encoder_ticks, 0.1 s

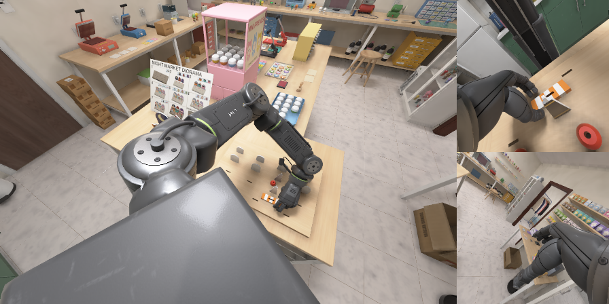R joints 12 103 15 123 78 -58 44, 481 -351 1312, 38 0 -92, 92 0 38, 81, tips 13 -10 103, 18 89 104, 3 90 105, -11 90 102, -24 88 86. L joints 78 30 -120 85 125 -67 -110, 373 122 858, -10 6 -99, 86 50 -5, 34, tips 12 -16 105, 20 -63 106, 6 -62 105, -8 -34 55, -18 -33 50. Torso joints 813. Base. Head 57 54. Camera 94 60 1474, 32 50 -80, 84 -55 0
2184,3217,2219,3449,2934,1393,2545,81,13,-10,103,18,89,104,3,90,105,-11,90,102,-24,88,86,2938,2387,688,3019,3472,1287,798,34,12,-16,105,20,-63,106,6,-62,105,-8,-34,55,-18,-33,50,813,0,0,2048,2696,2657

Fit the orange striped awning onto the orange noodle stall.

2184,3216,2218,3449,2934,1393,2545,81,13,-10,103,18,89,104,3,90,105,-11,90,102,-24,88,86,2926,2382,689,3006,3468,1291,792,34,12,-16,105,20,-63,106,6,-62,105,-9,-34,55,-18,-33,50,813,0,0,2048,2694,2657
